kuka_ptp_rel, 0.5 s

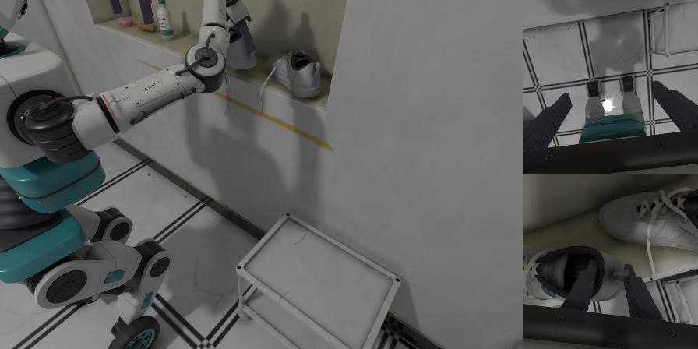R joints 97 18 -59 60 -120 96 -120, 687 -159 1031, 51 3 -86, -36 -90 -25, 41. L joints 157 -9 -127 55 -14 104 -131, 372 -35 1158, 0 0 -100, 0 -100 0, 128. Torso joints 226. Camera -82 -806 1369, 59 44 -68, 61 -79 2

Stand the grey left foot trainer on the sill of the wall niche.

R: PTP_REL {A1 1.94, A2 -10.17, A3 -3.20, A4 -20.09, A5 -2.58, A6 -8.10, A7 -5.42}
R: GRIP(1.0)
L: PTP_REL {A1 -0.06, A2 -0.06, A3 -0.01, A4 -0.10, A5 -0.01, A6 0.04, A7 -0.01}
